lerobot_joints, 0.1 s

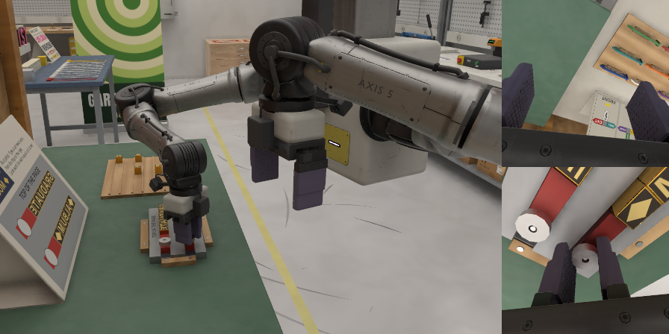R joints 77 32 -99 126 72 -84 -27, 364 -83 43, 0 0 -100, -85 -53 0, 24. L joints 106 70 -82 125 108 -106 57, 380 331 310, 0 0 -100, 0 100 0, 94. Torso joints 330. Base. Camera 706 846 551, -44 -83 -34, -88 47 0
{"right_j1.pos": 77.3, "right_j2.pos": 32.3, "right_j3.pos": -98.8, "right_j4.pos": 125.7, "right_j5.pos": 72.2, "right_j6.pos": -83.6, "right_j7.pos": -26.5, "right_grip.pos": 26, "left_j1.pos": 106.0, "left_j2.pos": 70.4, "left_j3.pos": -81.8, "left_j4.pos": 124.8, "left_j5.pos": 108.3, "left_j6.pos": -105.8, "left_j7.pos": 57.4, "left_grip.pos": 100, "t1.pos": 329.9, "forward.pos": 0.0, "left.pos": 0.0, "turn_left.pos": 0.0}

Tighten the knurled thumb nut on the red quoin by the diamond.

{"right_j1.pos": 74.3, "right_j2.pos": 32.4, "right_j3.pos": -95.3, "right_j4.pos": 125.2, "right_j5.pos": 71.6, "right_j6.pos": -86.4, "right_j7.pos": 1.2, "right_grip.pos": 15, "left_j1.pos": 106.0, "left_j2.pos": 70.3, "left_j3.pos": -81.8, "left_j4.pos": 124.7, "left_j5.pos": 108.2, "left_j6.pos": -105.8, "left_j7.pos": 57.3, "left_grip.pos": 100, "t1.pos": 330.1, "forward.pos": 0.0, "left.pos": 0.1, "turn_left.pos": 0.0}
